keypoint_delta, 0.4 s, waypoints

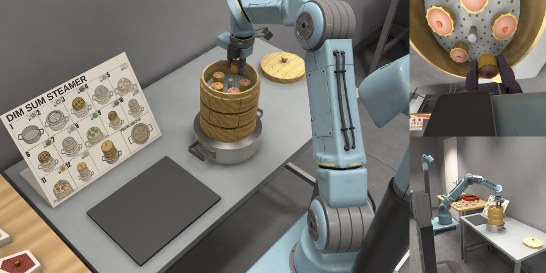R 108 807 1097, 0 100 0, -72 0 70, 31. Base. Camera 1085, 0 70 71, 100 -1 0

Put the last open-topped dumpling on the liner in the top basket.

R500535500498501503504501497 B500500500
